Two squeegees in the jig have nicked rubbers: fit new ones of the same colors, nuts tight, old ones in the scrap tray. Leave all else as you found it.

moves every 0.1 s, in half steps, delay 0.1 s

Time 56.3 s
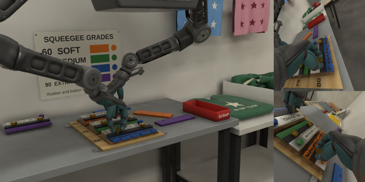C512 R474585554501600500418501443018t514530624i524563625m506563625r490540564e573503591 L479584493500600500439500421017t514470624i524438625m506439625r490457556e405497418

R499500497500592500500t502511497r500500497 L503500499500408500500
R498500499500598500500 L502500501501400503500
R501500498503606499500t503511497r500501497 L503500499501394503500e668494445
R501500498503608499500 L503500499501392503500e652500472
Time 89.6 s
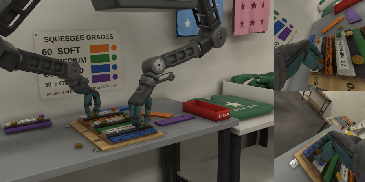C512 R503585505501600499433500426029t515525624i524569625m506569625r490541561e587510575 L451584542500600500455500411017t514471624i524438625m506440625r490459558e396506447

R501500498502596501500 L502500501502404501500r500499499
R503500499502596501500 L502500501502402501500
R501500498502598501500 L502498501502400501500
R503500499503604499500t500504500i500496500m501496500e531478328 L502498501499396502500e656544496
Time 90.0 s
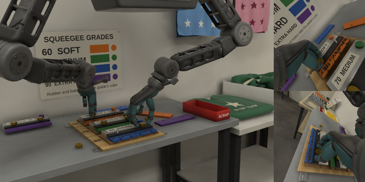C512 R503585504501600499402501482030t515525624i524569625m506570625r490540566e604509549 L450584542500600501519501402017t514471624i523438625m506440625r490458556e420517435

R500500500503614499500 L502500501499388502500
R499500502503610499500i500496500m500496500 L502498501499390502500e641528541
R501500498503590499500t500503500i500496500m500495500 L503498499499408502500e586520552
R499500502503560499500t500498500i500496500 L501498503499438502500e532514547
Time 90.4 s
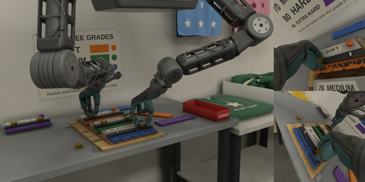C512 R503585504501600499415501552023t515528624i524565625m506566625r490540566e607504515 L450584541501600501580500440017t514470624i524438626m506439625r490458556e450525437

R499500502502530501500t500502500i499499500m500499500 L501500503499470502500
Rt501507498i499499499m500499499r500500497 Lt504491498m500504498r500499500
hold
R500500500t501507499i500496499m500497499r500500497
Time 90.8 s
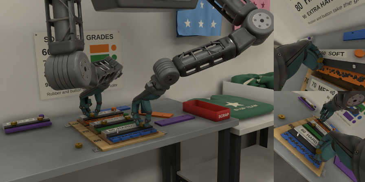C512 R503585504500600500432500574020t515529624i524564625m507563625r490540565e604502504 L450584541499600501593501465017t515470624i524438626m506439625r490458556e454526442

R500498500501498498500r500500497 L502498501500502500500t502493499i499504499m500503499
R500500500500480500500 L502498501500520500500t501497500i500502500m500501500
R500500500500454500500t501507498i499496499m499496499r500500497 L502500501501546498500t500501500i500499500m500499500
R499500502500420500500r500501497e527518610 L501500503501580498500t500503500i500498500m500497500e400484465
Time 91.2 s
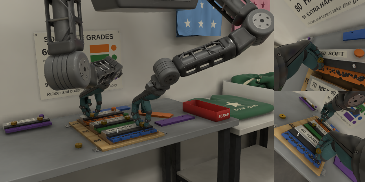C512 R503585504501600500429500571018t515530624i524563625m507563625r490540561e604503505 L450584541499600501592501460018t515470624i524437626m506439625r490457556e453526442

R497500501500396500500t500507498 L501500503500604500500t500505500i500496500m500495500
R499500502500388500500 L499500502500612500500i500494500m500493500r500502504
R499500502497392501500t499510498i499495499r500501498e479524679 L500500500500608500500m500494500r500503506e352452497
R500500500498398499500i499494499 L498500499501602498500i500498499m500497500r500502507
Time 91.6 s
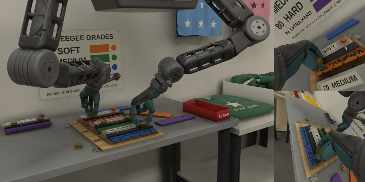C512 R503585504501600501401500515018t516530624i524563625m506561625r490541558e608507531 L451584542499600501550501413027t515475625i524432626m506433625r490458557e430521436

R499500502498402499500t500511497m500497498 L497500501501598498500r500501505
R500500500498404499500r500501499 L497500501499594497500r500500504
R500500500498406499500 L497502501498594499500
R500500500498406499500 L497500501500592500500
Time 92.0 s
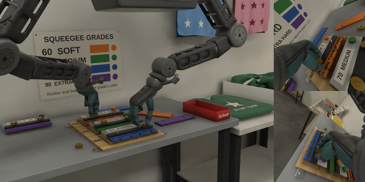C512 R503585504500600501414501449017t516530624i523563626m506562625r490543556e597510562 L451584542500600501483501401031t515476625i524430625m506430625r490460565e404511441

R500500500498408499500 L497500501500590500500
R500500500498410499500 L497500501498588499500
R500500500498412499500 L496500502498586499500
R500500500499412497500 L499500502498586499500t500494500i500504500m500505500
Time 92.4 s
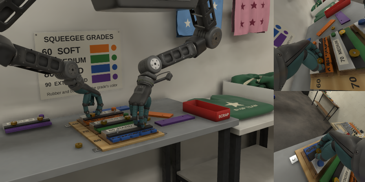C512 R503585505500600501461500408017t516531624i524563626m506562624r490543556e577510582 L451584542499600501428500430031t515476625i524430625m506430625r490460566e387499458

R500500500499408497500 L499500502498592499500
R500500500499404497500t499510497 L501500503498596499500t500495500i500504500m500505500e503488588
R500500500500414500500t499509498m501497499 L503500502498588499500t500496500i500504500m500505500
R500500500500430500500t499506499i500495499m501498500 L503500502498572499500i500504500
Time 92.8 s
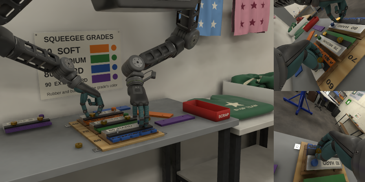C512 R503585505500600500523500403017t515531624i524564626m506562624r490543556e554510589 L451584542500600501401500485021t515471625i524434625m506435626r490460566e384493475

R502500501500474500500t500502500i500498500m500499500 L503500499500528500500t500498499i500501500m500501499
R500500500501522498500t501500500i500501500m499500500 L500500500500478500500t500493498i499501500m500502499r500500499
R503502499501568498500t501498500i499503500m499502500 L501502498500432500500t500491497i499502499m500503498r500500497
R501502498500592500500t501496499i499505499m500504499 L503500499500408500500e490506419
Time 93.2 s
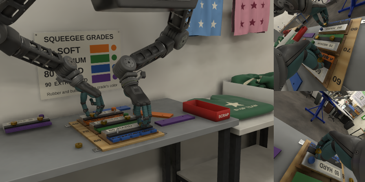C512 R503585505500600500547500412019t514530624i524564626m506563625r490543556e546509588 L451584542500600501401500512019t516470625i524436626m506436626r490460566e385493481

R503500499500600500500i500505500 L504498500501400498500t501492498i500504499m500504499r500500497e509528396
R503498499499596502500i500503500 L504498500501404498500t501491498i499505499m500505499r500500497e530546388
R501500498499592502500t500498500i500502500m500502500r500498504 L503500499501408498500t502488497r500500497
R501500498499590502500t500499501m500502501r500499505 L502500501500410500500t503487497i499505499r500500497
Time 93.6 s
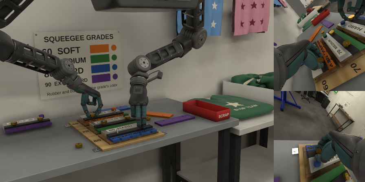C512 R503585505501600501489501401027t515526624i523569626m506567624r490543556e568510586 L451584542500600501412500453017t514469624i524436625m506438625r490460562e386498462

R500500500500592500500t500499501r500499505 L503498502500410500500r500499497
R503498499502592501500r500499506 L503500502502410501500m500504498
R503498499502594501500i500499500 L503500502502406501500r500499498
R501498498501594503500r500499503 L502498501502404501500
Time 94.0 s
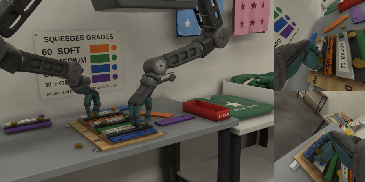C512 R503585505502600500427501432030t515525624i523570626m506569625r490541562e589510572 L451584542500600500463500407017t514470625i524437625m506438625r490459558e398508445

R500500500502596501500r500500502 L501498503502402501500
R502500501502600501500r500500501 L501500503501400503500t504487496r500499499
R500500500502604501500t500505500i501495500m500495500e544480326 L501500503499396502500
R502500501503612499500 L503500502499388502500
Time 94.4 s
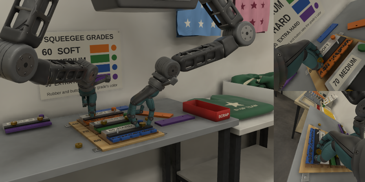C512 R503585504501600499400501490030t515524624i523569626m506569625r490540566e605509545 L450584542501600501528501404017t514469624i524437626m506438625r490458557e424519434

R499500502504616500500t500505500i500494500m500495500e494474319 L501498503499384502500e661530534
R502498501504600500500i500498500m500498500 L502498501499400502500e608522549
R501498503503570502500t500504499i499498499m500498499 L501498503499430502500t503491498i499504499m500503499e543516549
R499500502502518501500t501508498i499496499m500495498r500500497 L501498503499482502500t501497500i500502500m500501500
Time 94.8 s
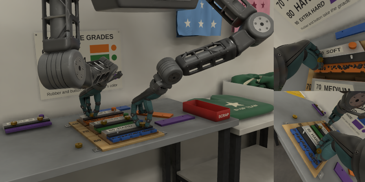C512 R503585504501600499420501560020t515530625i524564626m506565626r490540566e606504512 L450584541501600501585500448017t514469624i524436626m506438625r490458556e453525438

R500500500500468500500t501509497 L501498503499532502500t500501500i500499500m500499500e445496490
R499500502501422498500t501507498i500495499r500500497 L501500503500578500500t500503500i500497500m500497500
R497500501500396500500r500500497e518522649 L499500502500606500500t500505500i500495500m500495500
R497500501500388500500t500507498 L500500500500612500500t500506500m500494500r500501504
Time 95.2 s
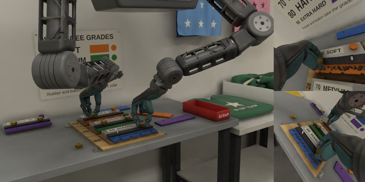C512 R504585504501600500413501550017t516531624i524563626m506564625r490541563e607504516 L450584542500600501578501438021t514471625i524435626m506435625r490458556e444525438

R498498503499390502500t500509498m500496499r500500497 L498500499500608500500t500504500i500498500m500496500r500502506e350454501
R499498502499396502500t500511497i499495498r500501497 L500500500500602500500r500502506
R499500502498402499500m500496498 L497500501498598499500t501500500r500501505
R499500502498404499500t499511497m500495498r500501498 L499500502499596497500r500500504
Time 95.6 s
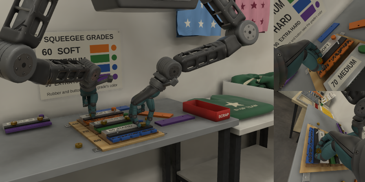C512 R503585504500600501403500477017t516531624i524562625m506563625r490541559e604509549 L451584542499600501515501401031t514476625i524431626m506430625r490460562e415516437

R500500500498406499500r500501498 L498502499499594497500
R500498500498406499500 L498502499500594500500
R498498499498408499500 L499500502500592500500
R500500500498410499500 L496500502498588499500
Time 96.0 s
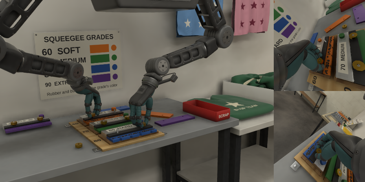C512 R503585505500600501430501429017t516531624i524562625m506563625r490542557e587510574 L451584542500600501459501409031t515476625i524431626m506430625r490460565e394505449

R500500500498412499500 L496500502498586499500
R500500500499410497500 L500500500498588499500t500494500i500507500m500505500
R500498500499404497500 L502500501498596499500
R500498500499402497500 L502500501498598499500t500494500i500507500m500505500
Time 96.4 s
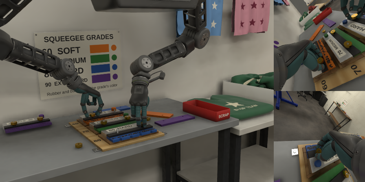C512 R503585505500600501491501400017t515531624i524562625m506563625r490542556e565510587 L451584542499600502411500455028t515475625i524432626m506431625r490460566e384495467

R500500500498414499500 L502498501498588499500t500498500i500503499e514496578
R499500497498432499500 L502498501498570499500t500496498i499504498m500501499
R501498498501460498500 L502500501500540500500t500492497i499505498m500503498r500500498
R501498498501484498500 L502500501500516500500t500489496i499506498m500504498r500500497
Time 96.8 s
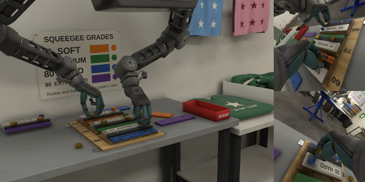C512 R503585505500600500548500412017t515531624i524562625m506564625r490542556e544509588 L451584542500600501401500513019t516471625i524438625m506436625r490460566e385493482

Lr500500497
Lt499490498r500500497
Lr500500497
Lr500500497
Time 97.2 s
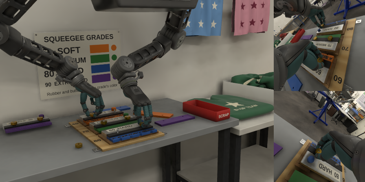C512 R503585505501600500554500416017t515531624i524562625m506564625r490542556e541509588 L451584542500600501402500520017t516470624i524438625m506437624r490460562e386494484

Lt499490497r500499497
hold
Li499505499r500499498
hold
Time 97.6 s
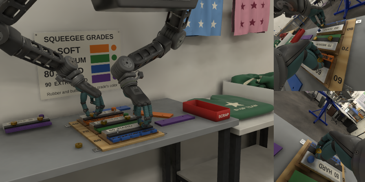C512 R503585505501600500554500416017t515531624i524562625m506564625r490542556e541509588 L451584542500600501402500520017t516470624i524438625m506437624r490459558e386494484

Lr500499498
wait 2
R501498498500522500500t500505498i499497499m500497499 L502500501500476500500
R501500498500548500500t501500500i500499500m500499500 L502500501500450500500
R503500499500578500500t500498500i500502500m500502500 L502500501500422500500
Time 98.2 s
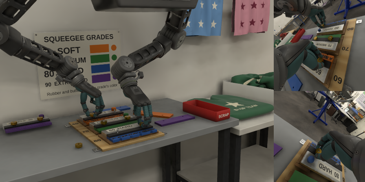C512 R503585505500600500550500414017t515531624i524562625m506564625r490542556e543509588 L451584542500600501401500515017t516470624i524438625m506437624r490457556e386494483

R502500501500596500500t501497500i500505500m500504500 L503500502500406500500e493512414
R502500501500600500500t500496500i500505500m500505500 L503500502501402498500e516536393
R502500501500594500500t500497500 L502498501501406498500e533548387
R502500501501590503500t500498500r500499502 L501500503500410500500
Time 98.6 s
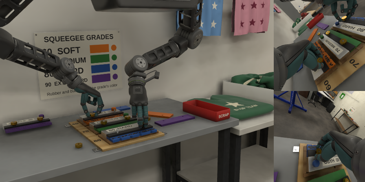C512 R503585504501600500493500400025t515527624i524567625m506567625r490542556e563510587 L451584542500600500410500457017t515470624i524439625m506437624r490457556e385496467

R502500501502590501500i500501500r500499505 L501500503500408500500
R501500498502592501500t500499500i499501500r500498506 L501500503502406501500
R500500500502594501500t500499500r500499506 L501500503502404501500
R503500499502594501500r500499504 L501500503502404501500
